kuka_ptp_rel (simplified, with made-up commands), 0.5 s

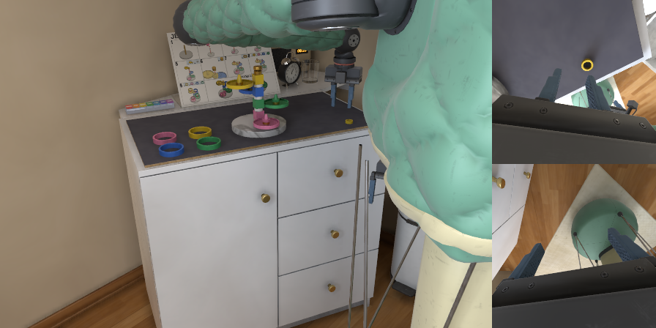R joints 34 42 -79 119 -130 82 -72, 442 -83 656, -14 10 -98, -56 -83 0, 110. L joints 79 26 -96 99 78 -81 42, 736 -16 876, 0 1 -100, -53 -85 0, 43. Torso joints 729. Camera -634 472 1329, 90 -11 -42, -13 -99 -3

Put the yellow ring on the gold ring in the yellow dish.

L: PTP_REL {A1 -0.37, A2 -2.21, A3 -0.90, A4 -1.01, A5 -0.47, A6 0.74, A7 1.45}
